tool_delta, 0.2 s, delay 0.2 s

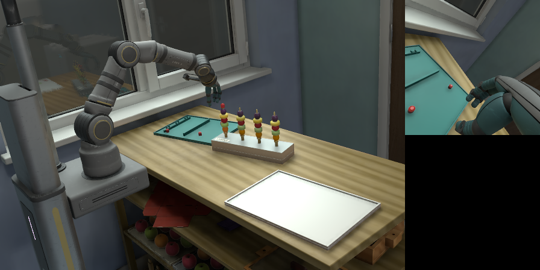R -28 578 1808, -11 99 8, 53 -1 85, 34, tips 12 16 104, 21 62 105, 5 62 105. Base. Camera 746, -5 37 93, 99 12 0

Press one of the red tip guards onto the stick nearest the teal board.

R556504593505494467501t500500500i500500500m500500500 B500500500
